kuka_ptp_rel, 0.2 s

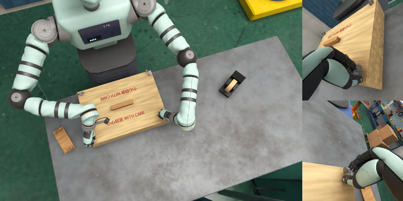R joints 72 53 -75 105 79 -110 142, 525 -200 943, 0 1 -100, 81 -59 0, 10, tips 14 28 104, 17 51 104, 3 49 105. L joints 74 39 -64 52 155 -119 -69, 523 182 944, -1 0 -100, 72 70 -1, 10, tips 13 -27 104, 17 -51 105, 3 -47 105. Torso joints 290. Base. Camera 766 16 2091, -29 11 -95, 31 95 1

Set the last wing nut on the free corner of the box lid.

R: PTP_REL {A1 1.51, A2 -1.97, A3 -1.08, A4 -2.31, A5 4.93, A6 -5.21, A7 8.78}
R: GRIP(0.0)
L: PTP_REL {A1 1.42, A2 -2.80, A3 -0.75, A4 -4.31, A5 2.63, A6 -7.00, A7 -3.31}
L: GRIP(0.0)
